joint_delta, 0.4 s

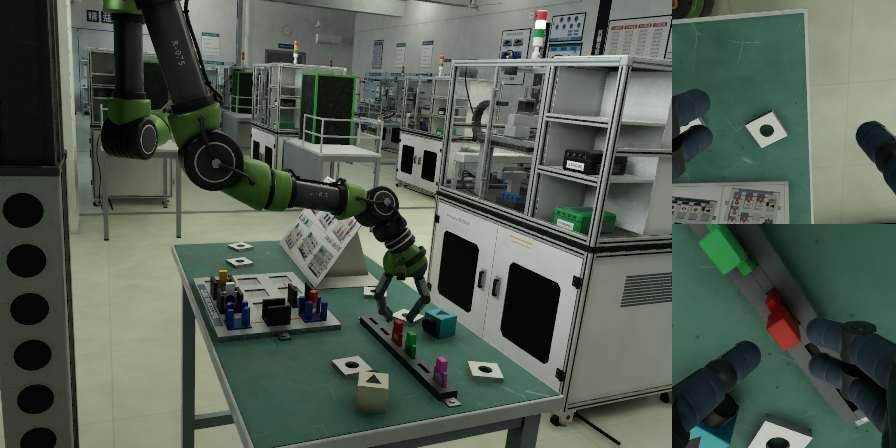R joints 0 10 70 -25 -47 -139, 581 -253 71, 0 0 -100, -87 49 0, 27, tips 0 -22 146, 12 21 147, -12 22 146. L joints 56 -8 123 -15 -78 -158, 267 550 258, 0 0 -100, 17 99 0, 84, tips 0 52 146, 12 -50 147, -12 -50 147. Torso joints 816. Base. Camera 16 -1213 530, 38 89 -24, 93 -37 7

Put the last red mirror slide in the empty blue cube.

R500510456483529526486t500508500i500492500m500494500 L500500500500500500501t500500500i500500500m500500500 B500500500
